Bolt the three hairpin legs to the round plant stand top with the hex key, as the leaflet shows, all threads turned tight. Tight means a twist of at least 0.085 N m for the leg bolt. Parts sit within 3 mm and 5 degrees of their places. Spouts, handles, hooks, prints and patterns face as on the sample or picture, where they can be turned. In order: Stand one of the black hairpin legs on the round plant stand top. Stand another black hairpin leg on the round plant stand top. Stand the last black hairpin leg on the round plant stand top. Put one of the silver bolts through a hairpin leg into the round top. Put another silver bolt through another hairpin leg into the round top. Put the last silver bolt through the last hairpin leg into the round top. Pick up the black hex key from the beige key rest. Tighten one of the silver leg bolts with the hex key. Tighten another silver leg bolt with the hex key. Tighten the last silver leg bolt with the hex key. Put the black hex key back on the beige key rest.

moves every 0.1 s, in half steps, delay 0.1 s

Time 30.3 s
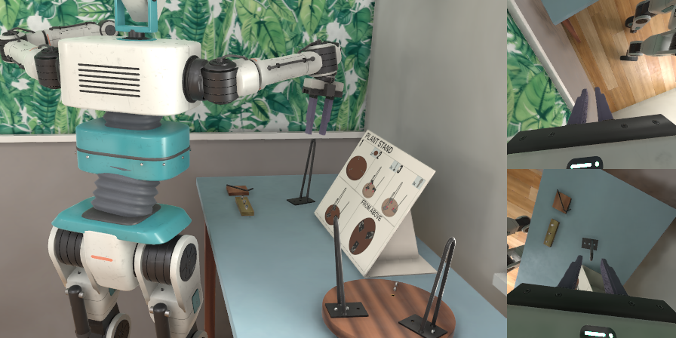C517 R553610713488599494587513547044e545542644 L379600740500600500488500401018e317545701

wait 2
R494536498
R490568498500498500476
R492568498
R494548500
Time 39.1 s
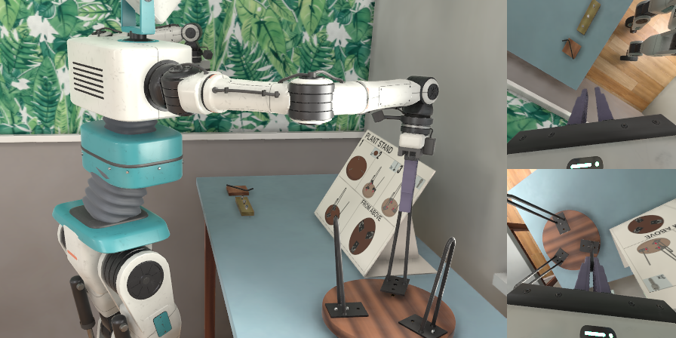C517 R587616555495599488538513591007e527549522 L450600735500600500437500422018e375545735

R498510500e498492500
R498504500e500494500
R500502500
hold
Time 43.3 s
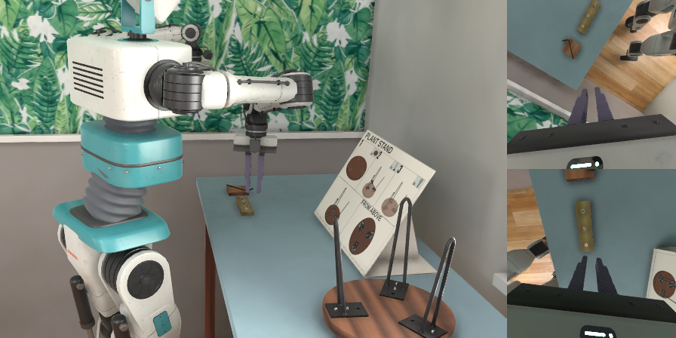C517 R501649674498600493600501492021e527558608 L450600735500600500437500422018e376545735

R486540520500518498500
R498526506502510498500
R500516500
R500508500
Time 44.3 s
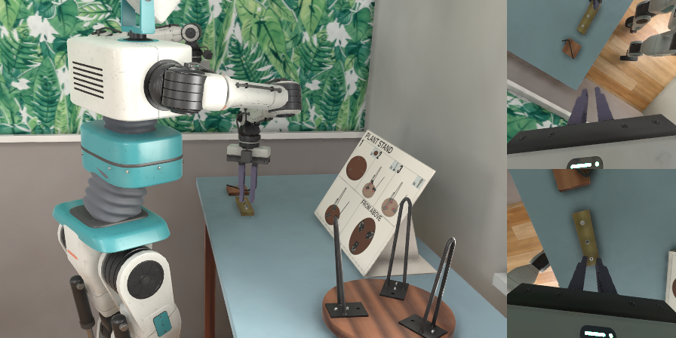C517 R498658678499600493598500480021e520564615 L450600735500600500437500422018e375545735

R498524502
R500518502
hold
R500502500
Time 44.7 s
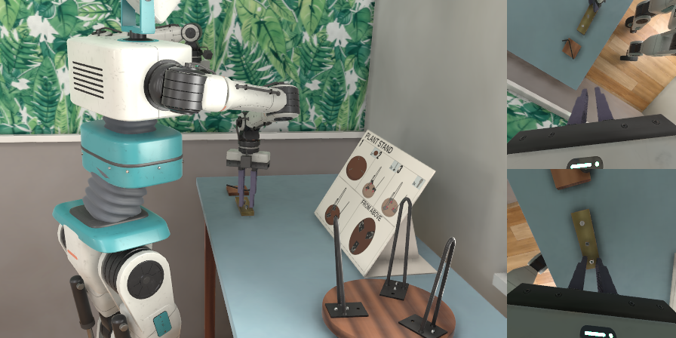C517 R498662678499600493598500480021e519567616 L450600735500600500437500422018e375545735

R500500500500500500478
hold
hold
hold
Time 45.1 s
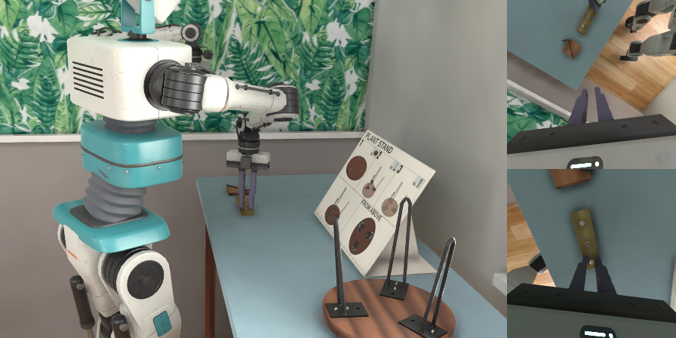C517 R498662678499600493598500480009e519567616 L450600735500600500437500422018e375545735

hold
hold
R502474498500504500500
R504448490500508500500
R515440464500516500500
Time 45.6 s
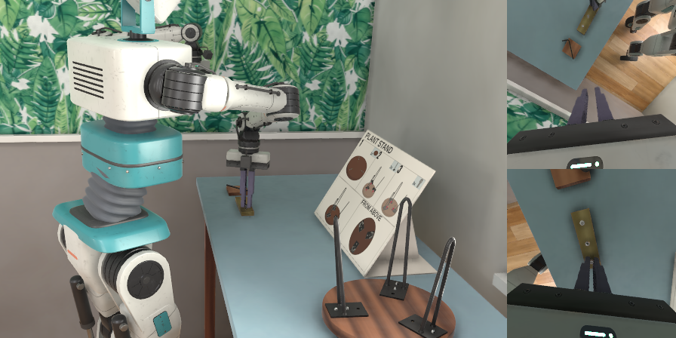C517 R498660678499600493598500479008e520566616 L450600735500600500437500422018e375545735

R529446433498522500500
R538456413498522502500e556458419
R540468405498522502500e552464409
R542478401498520502500e544474405
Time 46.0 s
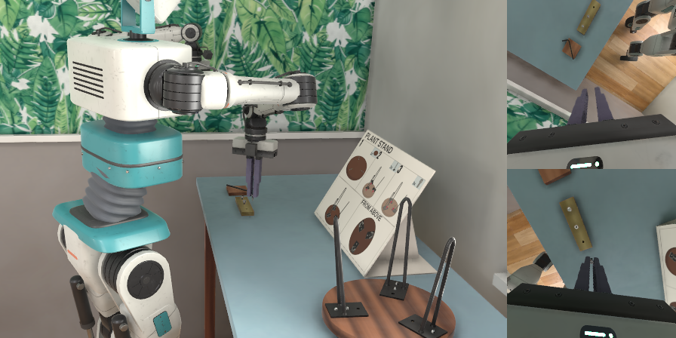C517 R504648666498600494594500466008e530557603 L450600735500600500437500422018e375545735

R542484399498518500500
R542488399498516500500
R542492399498516500500
R544494401498516500500
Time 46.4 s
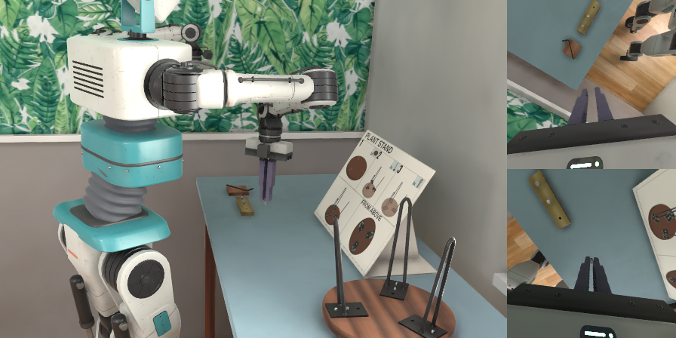C517 R512645647497600495589500454008e539552581 L450600735500600500437500422018e375545735

R542496399498516500500
R542496399498516500500
R544498401498516500500
R544498401498516500500e478492396
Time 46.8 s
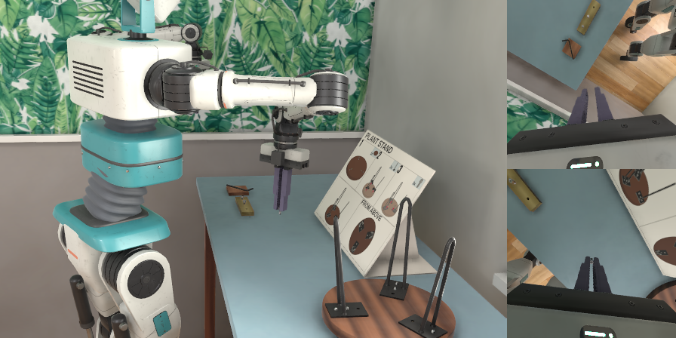C517 R522643622496600495582500442008e540551556 L450600735500600500437500422018e375545735

R542500401498516500500
R542500401500516500500
R542502399498516500500
R542502399498516500500
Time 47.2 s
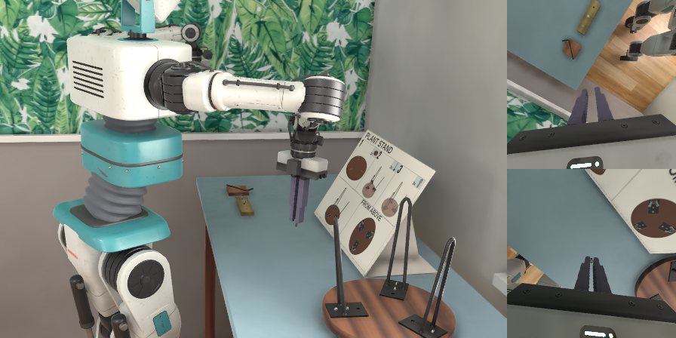C517 R532643600495600496574501433008e533551532 L450600735500600500437500422018e375545735

R542502401498516500500
R540502401500516500500
R540502399498516500500
R540504397498516500500
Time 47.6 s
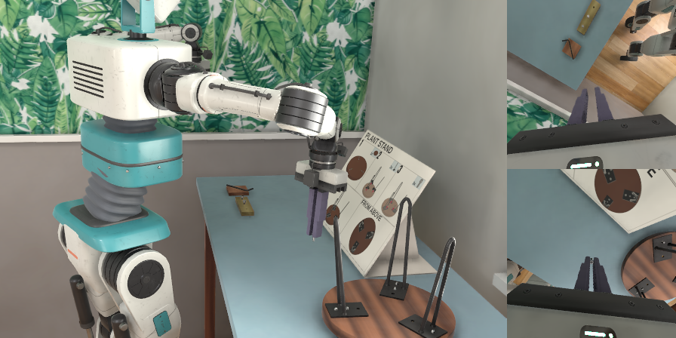C517 R541643578494600496565501424008e521553513 L450600735500600500437500422018e375545735

R538504399498516498500e443514453
R536506399500518498500e443516457
R536506399500518500500e451512465
R534508397498518500500e459510475
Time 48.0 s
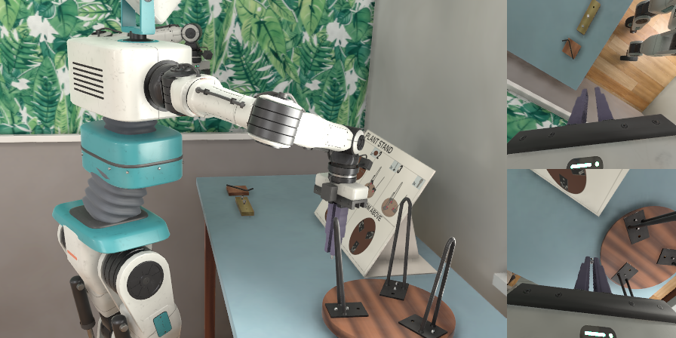C517 R550644556494600497554501416008e508556502 L450600735500600500437500422018e375546735

R530512397498518500500
R528520401498520500500
R524528408498520498500
R515534436498518498500
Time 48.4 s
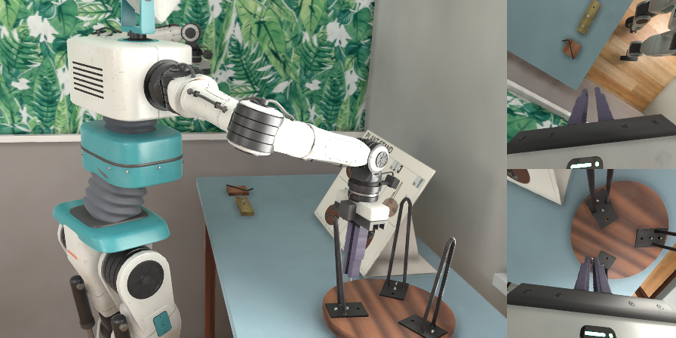C517 R556646536493600498544501410008e501557497 L450600735500600500437500422018e375545735

R507536468498514500500
R504528490500508500500
R502516500
R500506500
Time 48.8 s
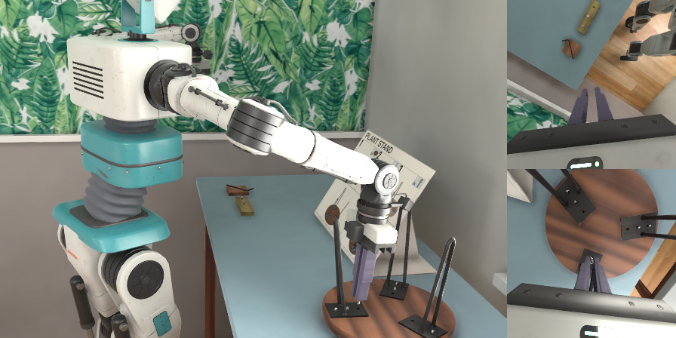C517 R559654524493600498532500405008e501557497 L450600735500600500437500422018e375545735

hold
hold
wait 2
R500504500
R500508500504500498500
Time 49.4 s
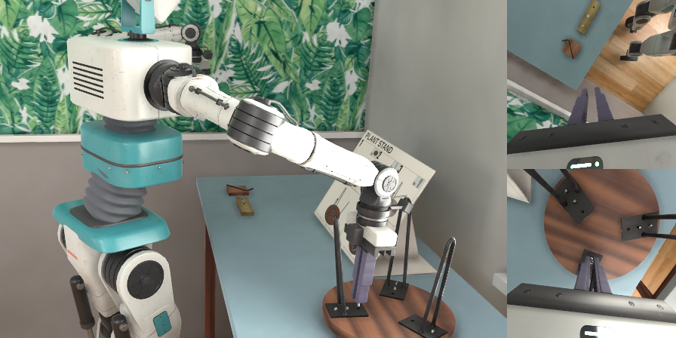C517 R559655524493600498532501405008e501557497 L450600735500600500437500422018e375545735

R500510500
R500510500
R500512502
R500512502
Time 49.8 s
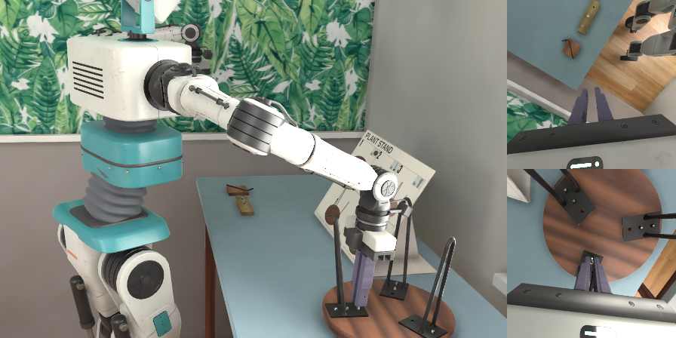C517 R559657524494600500532502405008e501557497 L450600735500600500437500422018e375545735

R500510500
R502508500e502506502
hold
hold
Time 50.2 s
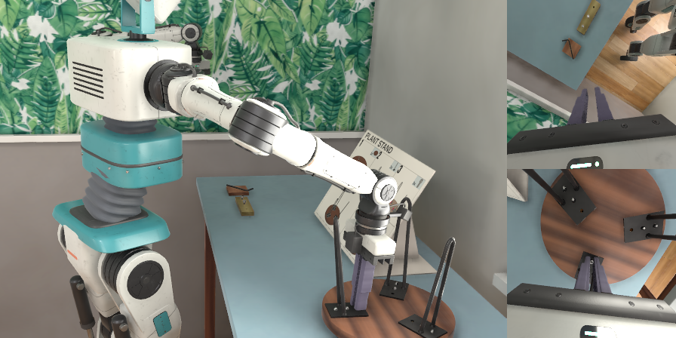C517 R559659524494600500532502405008e502557498 L449600735500600500437500422018e375545735

hold
R500502500500500500510
hold
hold
hold
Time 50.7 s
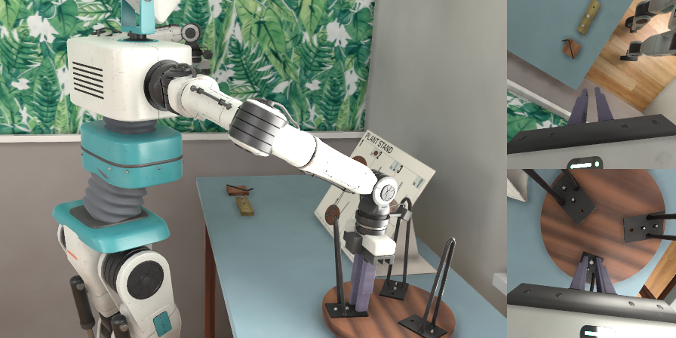C517 R559659524494600500532502405018e502557498 L450600735500600500437500422018e375545735

hold
hold
R500476504500504500504
R498452514500508500500
R491446544500512500500
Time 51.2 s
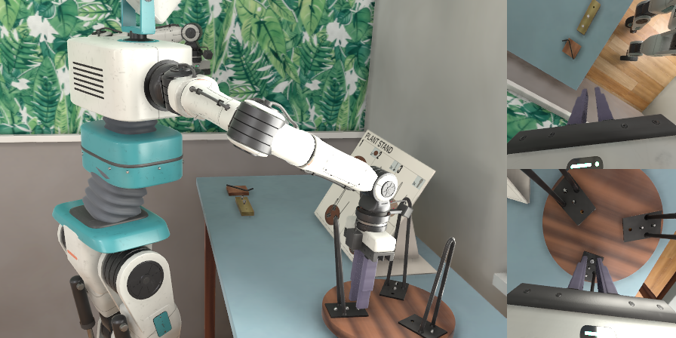C517 R559656525494600500530502405022e501557498 L450600735500600500437500422018e375545735

R481452574500516500500
R476464592500516502500
R474476599500514502500
R472484603500512500500
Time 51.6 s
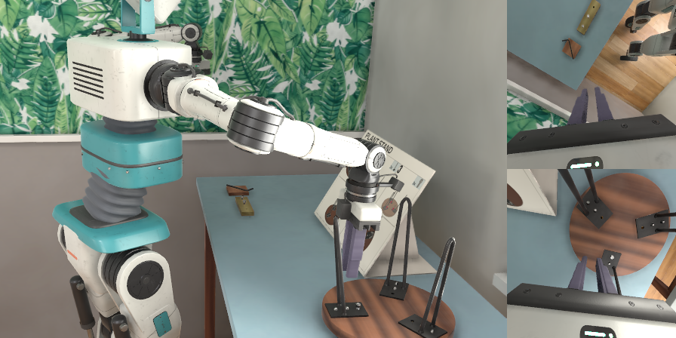C517 R555646541494600501519502402022e501557497 L450600735500600500437500422018e376545735

R466488603500510500500
R464492601500510502500
R464494601500512502500
R462496601500512502500
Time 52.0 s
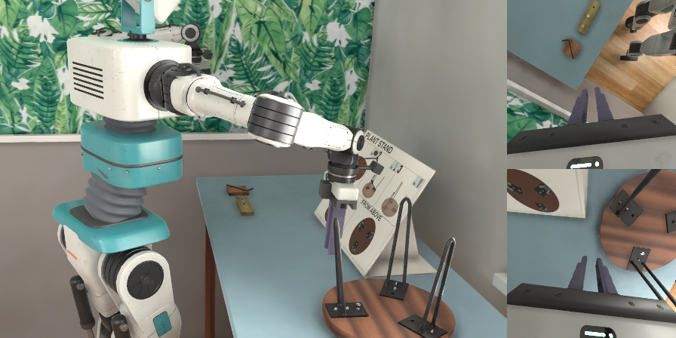C517 R547644564494600500511501401022e510555503 L450600735500600500437500422018e376545735

R462498599502510500500
R462498599502510500500e555486559 Le500500498
R460498601500510500500
R462498601500510500500
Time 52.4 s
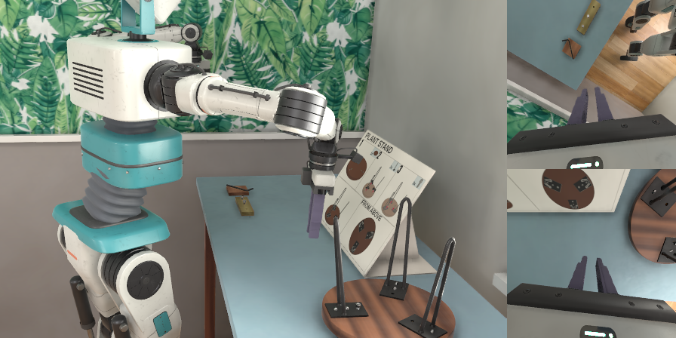C517 R539644586494600500503501400022e522553515 L450600735500600500437500422018e376545735

R460502599502510502500
R460502599502510502500
R460502599502510500500
R460502599500510500500e534492603
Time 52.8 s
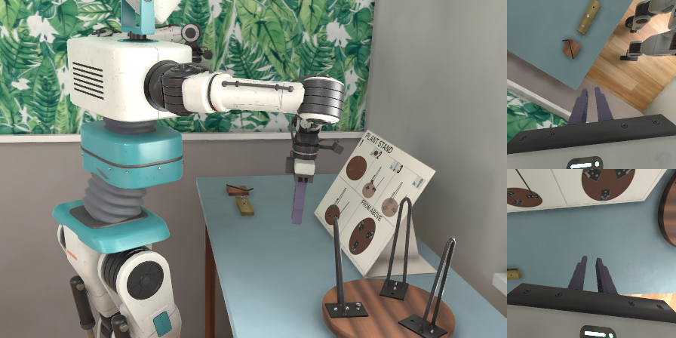C517 R531644605493600501497501400022e534551534 L450600735500600500437500422018e376545735

R460502601500510500500
R460502599502510500500
R458504599502510500500
R460504599502510500500
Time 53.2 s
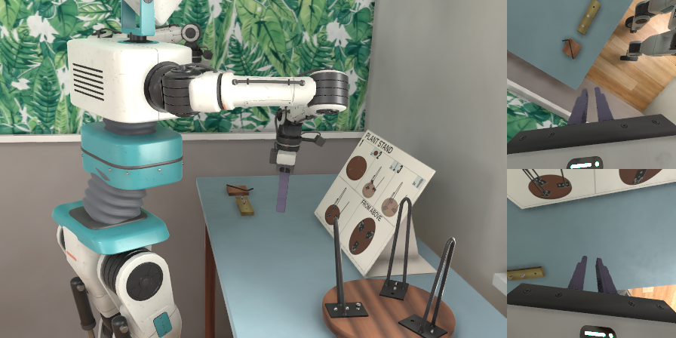C517 R521644630494600501488500401022e540550557 L450600735500600500437500422018e376546735

R460504599500510500500
R460504599500512500500
R460504599502512500500e480506600
R460506599502510500500
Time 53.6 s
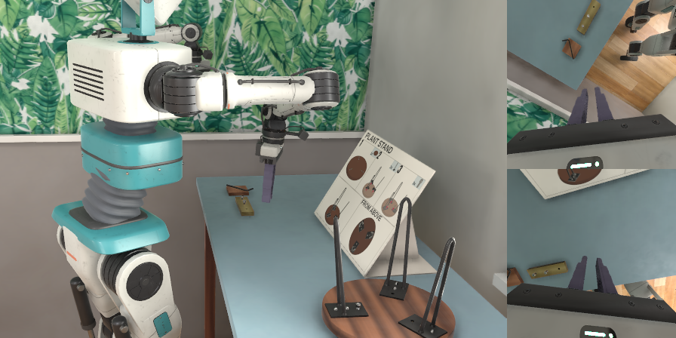C517 R511645652494600501480500402022e539553581 L450600735500600500437500422018e376546735

R462508599502510500500
R462510599502512500500
R460512599502512500500
R462522595502514500500
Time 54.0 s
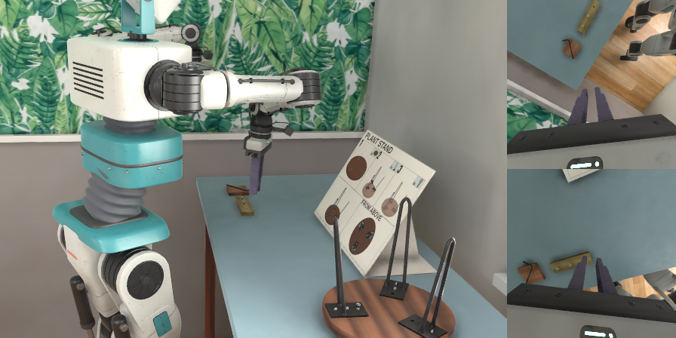C517 R503647673493600502471500404022e531556602 L450600735500600500437500422018e375545735

R466530585502516500500
R477534558502514500500
R491534530502510500500
R500528510
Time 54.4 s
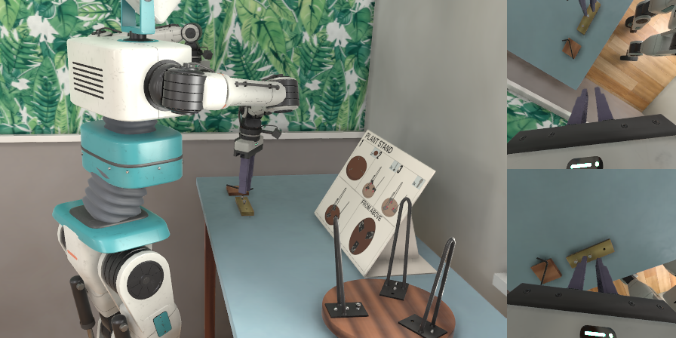C517 R496654689493600502461499408022e519562618 L449600735500600500437500422018e375545735

R502516502502502498500
hold
R500502500500500500500
hold
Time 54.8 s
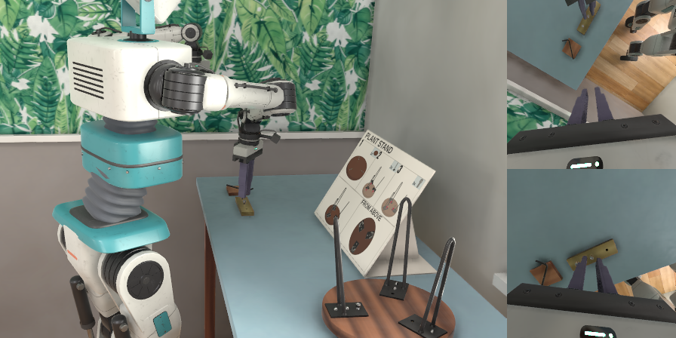C517 R496657690494600503460500408022e517565619 L450600735500600500437500422018e375545735

hold
hold
R502514500
R502526500
R500528500
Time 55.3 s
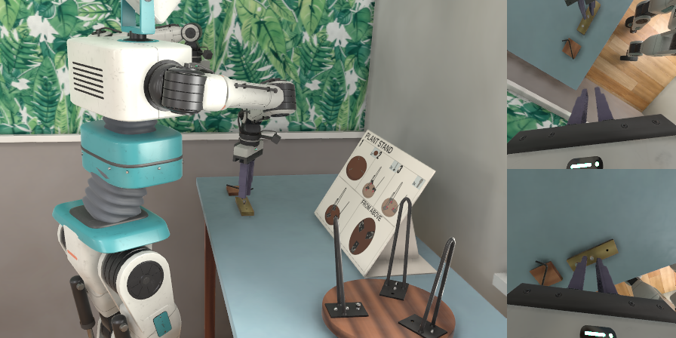C517 R496657690493600503460500408022e517566619 L450600735500600500437500422018e375545735

R502520500
R502510500
hold
hold
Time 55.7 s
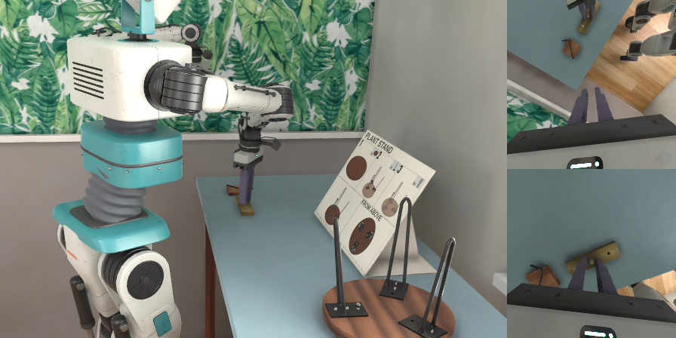C517 R496663690493600503460500408022e516568619 L450600735500600500437500422018e375545735

R500500498500500500478
hold
R500500500
hold
hold
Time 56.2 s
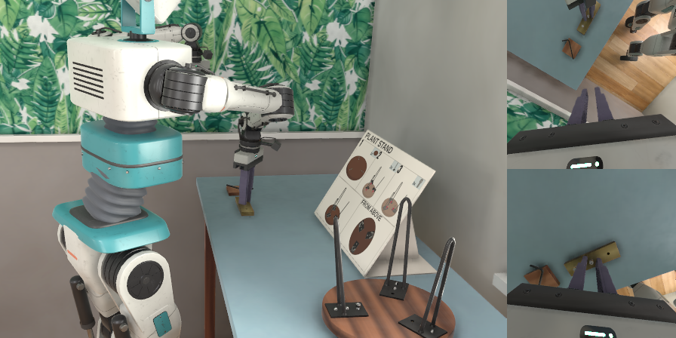C517 R496663689494600503460500408021e516568619 L450600735500600500437500422018e375545735

hold
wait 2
R500478498500504500500
R504456494500508500500
R513446470500518500500
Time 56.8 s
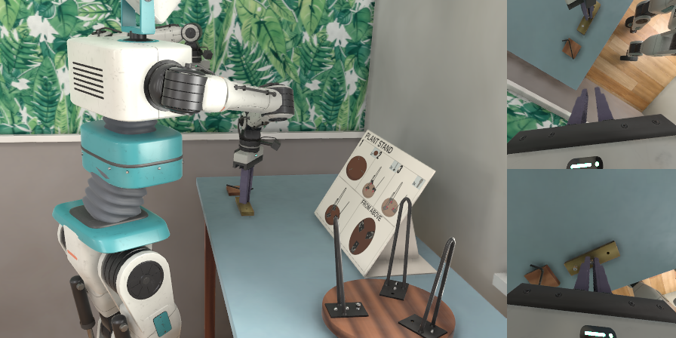C517 R496662689493600503460500409008e516567619 L450600735500600500437500422018e375545735

R523446444500528500500
R532454421500530500500
R536466407498528502500
R538476401498524502500e550466411
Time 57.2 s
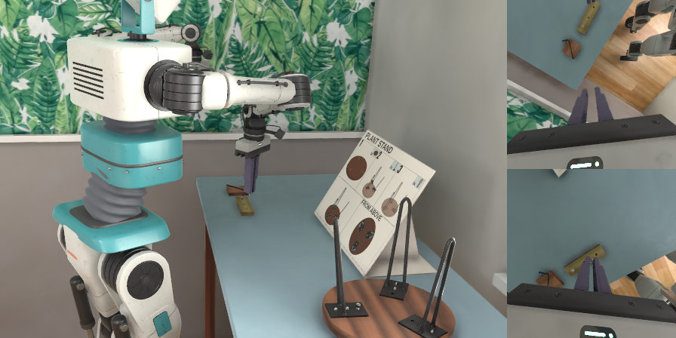C517 R500651681495600505445501416008e527558608 L450600735500600500437500422018e375545735

R540482399498522502500e544470407
R540488399498522500500e536480401
R540492397498522500500e528484401 Le500504500
R542492399498520500500e520484398
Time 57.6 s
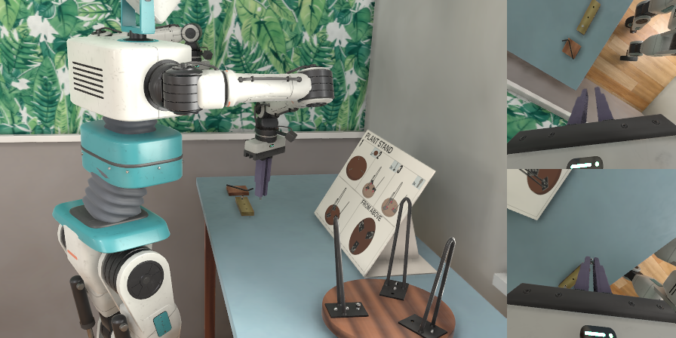C517 R510645657495600506429501429008e537552586 L449600735500600500437500422018e375545735

R542496399498520502500e512488396
R542498399498520500500
R540500399498518500500
R540502401498518500500
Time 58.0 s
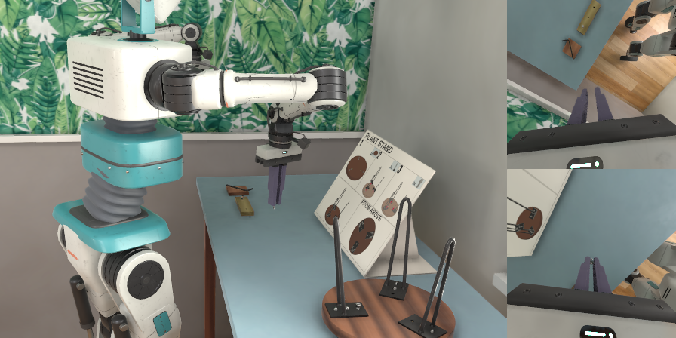C517 R519644635496600507419501441008e540549563 L450600735500600500437500422018e375545735

R542502399498518500500
R544502401498518500500
R542502401498520500500
R542502401498520500500
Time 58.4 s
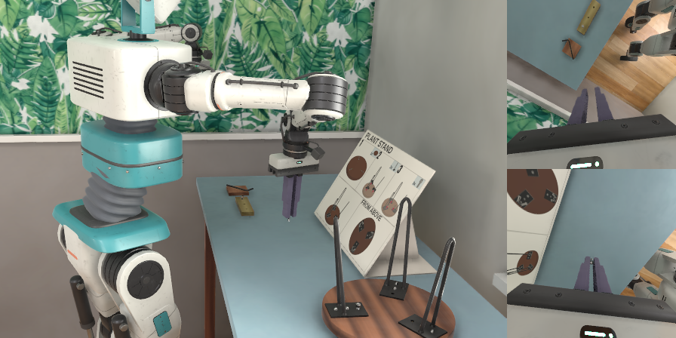C517 R528644613497600507412500453008e535550538 L450600735500600500437500422018e375545735

R544502401500518500500
R546504401500518500500
R548504403498518500500
R548504405498520500500
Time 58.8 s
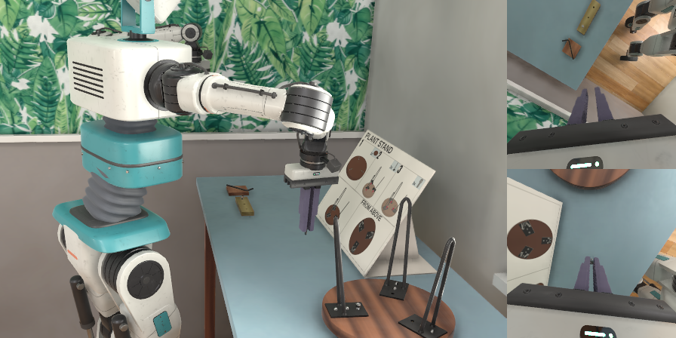C517 R538645591497600508406500466008e523553517 L450600735500600500437500422018e375545735

R550504405498520498500
R552504405498520498500
R556504407500520500500e457512469
R560504411500522500500e468514479
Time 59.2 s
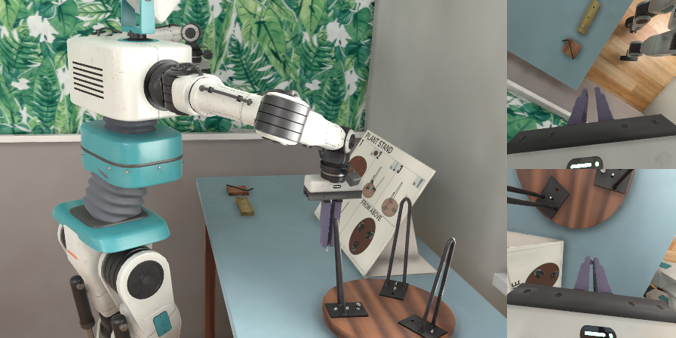C517 R549646570499600507402500481008e512554505 L450600735500600500437500422018e375545735

R566504415498522500500
R572506421498522500500
R581508430498524498500
R589514446498526498500
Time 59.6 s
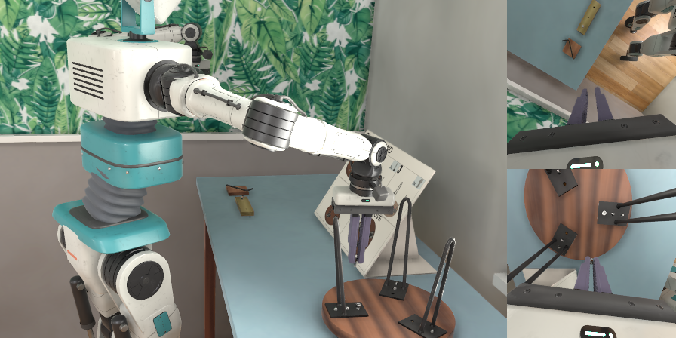C517 R564647551499600508400499498008e508556502 L450600735500600500437500422018e375546735

R587522460498526498500
R562530477498522498500
R532534491500516498500
R512526498500508498500
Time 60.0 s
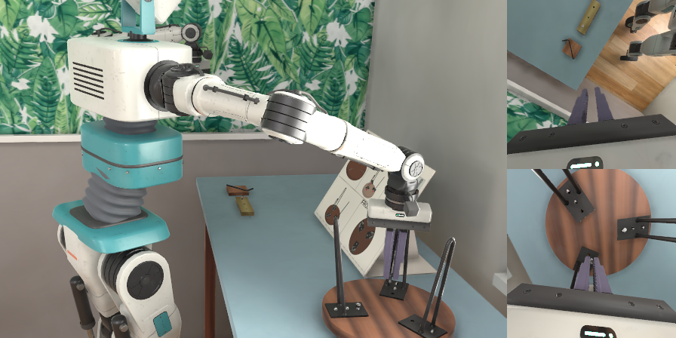C517 R581651542500600507401499516008e517555509 L450600735500600500437500422018e375546735

R502516500
R500508502
hold
hold
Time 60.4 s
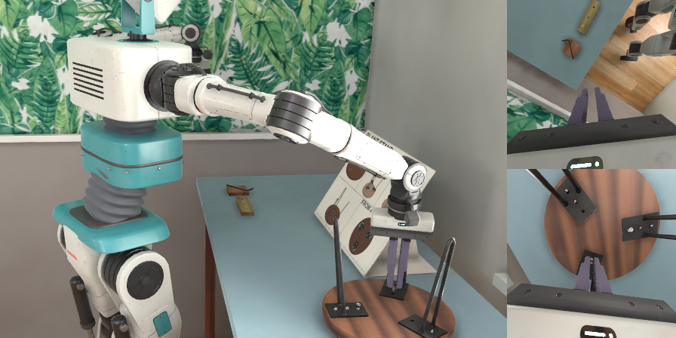C517 R582655541501600507402500520008e519555511 L450600735500600500437500422018e376546735

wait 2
R498500498
R498502496500500498500
R498504498
R498504500
R500508500
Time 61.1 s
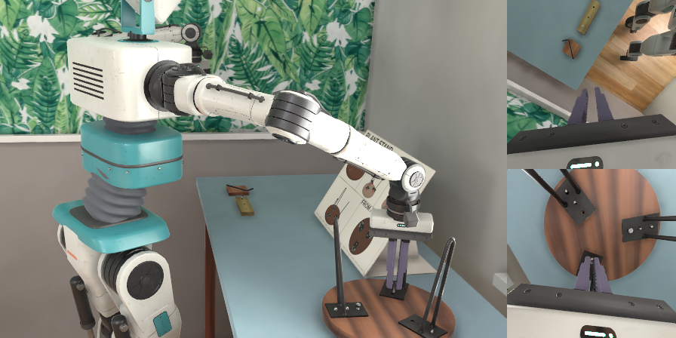C517 R582656541502600507402501520008e518555511 L450600735500600500437500422018e376546735

R500510500
R500512500
R500512500
R500510500
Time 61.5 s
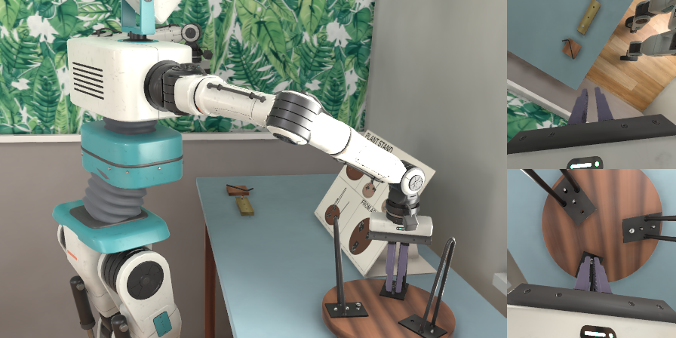C517 R582658541502600507402501520008e519555511 L450600735500600500437500422018e376546735

R500508500
hold
hold
R502502500500500500510
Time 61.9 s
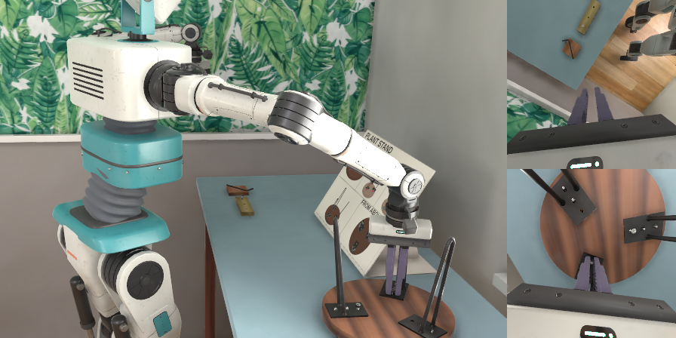C517 R582659541502600507402501520008e520555512 L450600735500600500437500422018e376546735

hold
hold
hold
R500502500
hold
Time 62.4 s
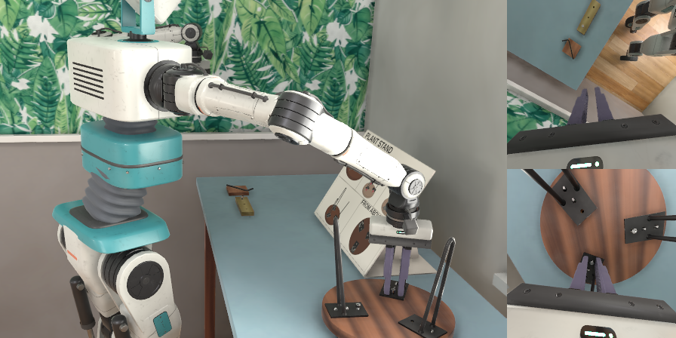C517 R582660541502600507402501520018e520555512 L450600735500600500437500422018e376546735

hold
hold
R496476500500496500503
R486454504500490500500
R458448517500480500500
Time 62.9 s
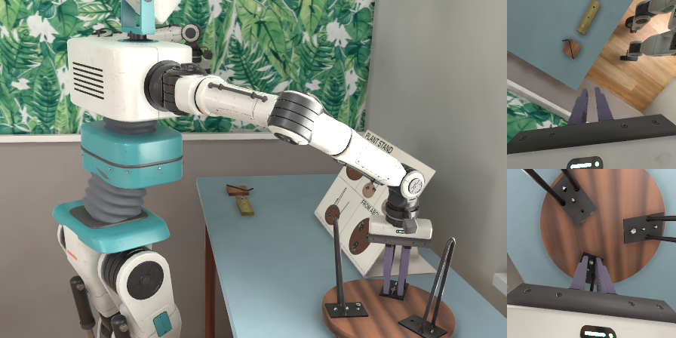C517 R581658541502600507402501518018e519555511 L450600735500600500437500422018e376546735

R431458531500472500500
R417470546500470500500
R415482558500472502500
R419490570500474502500
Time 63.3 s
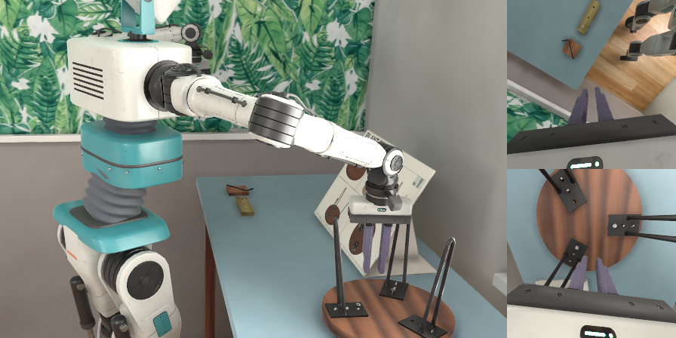C517 R568648547502600507400502500021e509555503 L450600735500600500437500422018e376546735

R428492577500476502500
R434494583500478502500
R440496589500478502500
R444498593500478502500
